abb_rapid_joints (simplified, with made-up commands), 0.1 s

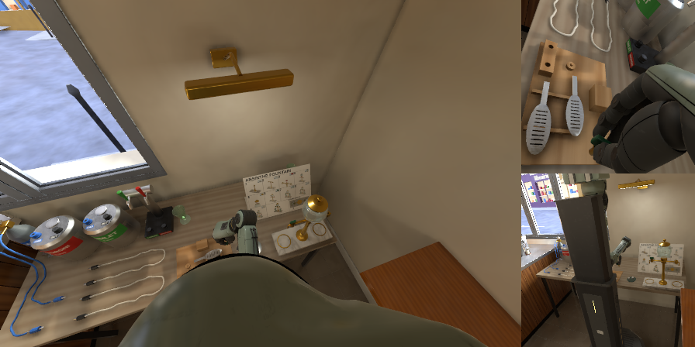R joints 11 -6 108 32 -92 -70, 437 41 168, -4 -6 -100, 44 89 -7, 3, tips 19 44 148, 31 66 150, 8 66 150, -13 52 67. Torso joints 826. Base. Head -18 50. Camera 103 -24 1042, 61 -20 -77, -31 -95 0
MoveAbsJ [10.9,-6.4,108.2,31.8,-91.9,-70.4], v10, fine, tool0;
g_MoveTo 2.8;
Set_thumb [19.4,44.2,148.2];
Set_index [30.6,66.1,149.8];
Set_middle [7.8,66.1,149.5];
Set_ring [-13.3,52.2,67.4];
Set_torso [826.4];
Set_base [0.0,0.0,0.0];
Set_head [-18.1,50.0];

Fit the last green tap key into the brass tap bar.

MoveAbsJ [17.2,-3.5,108.5,30.1,-95.3,-69.8], v400, fine, tool0;
g_MoveTo 0.0;
Set_thumb [21.4,60.0,142.6];
Set_index [28.8,57.7,146.7];
Set_middle [7.2,58.0,145.6];
Set_ring [-13.3,52.3,67.5];
Set_base [0.1,0.0,0.0];
Set_head [-18.1,50.1];
